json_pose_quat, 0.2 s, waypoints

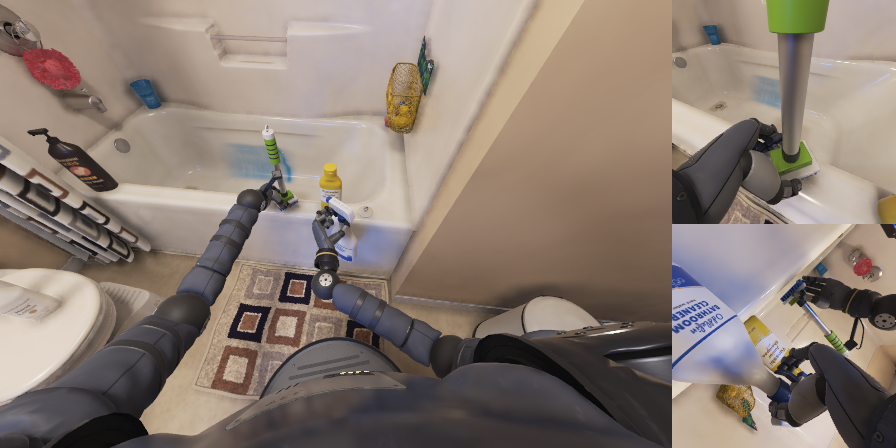R 536 -98 597, 68 -73 10, 74 67 -8, 45, tips 14 18 124, 25 76 125, 8 81 125, -10 43 56, -22 42 51. L 710 82 516, 22 -51 -83, -90 -44 3, 48, tips 16 -14 124, 21 -78 125, 4 -77 126, -12 -77 121, -28 -89 109. Base. Head -10 54. Camera 123 -13 1138, 58 -10 -81, -17 -99 0
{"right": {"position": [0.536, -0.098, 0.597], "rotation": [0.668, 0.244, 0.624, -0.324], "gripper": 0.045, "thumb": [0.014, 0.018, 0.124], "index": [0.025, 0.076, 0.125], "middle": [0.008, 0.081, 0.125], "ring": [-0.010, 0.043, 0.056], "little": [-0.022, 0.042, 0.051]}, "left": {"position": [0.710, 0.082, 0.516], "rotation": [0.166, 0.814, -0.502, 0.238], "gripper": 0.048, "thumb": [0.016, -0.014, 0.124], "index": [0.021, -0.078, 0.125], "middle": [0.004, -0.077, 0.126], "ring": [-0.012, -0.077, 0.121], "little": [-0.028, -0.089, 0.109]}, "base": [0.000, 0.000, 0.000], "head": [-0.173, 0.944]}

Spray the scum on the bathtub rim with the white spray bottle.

{"right": {"position": [0.536, -0.098, 0.599], "rotation": [0.666, 0.240, 0.625, -0.328], "gripper": 0.031, "thumb": [0.011, 0.043, 0.118], "index": [0.023, 0.064, 0.123], "middle": [0.007, 0.066, 0.122], "ring": [-0.011, 0.042, 0.056], "little": [-0.021, 0.041, 0.052]}, "left": {"position": [0.710, 0.083, 0.517], "rotation": [0.162, 0.817, -0.498, 0.242], "gripper": 0.033, "thumb": [0.019, -0.050, 0.114], "index": [0.020, -0.057, 0.121], "middle": [0.004, -0.066, 0.123], "ring": [-0.012, -0.074, 0.122]}, "base": [0.000, 0.000, -0.001], "head": [-0.163, 0.943]}
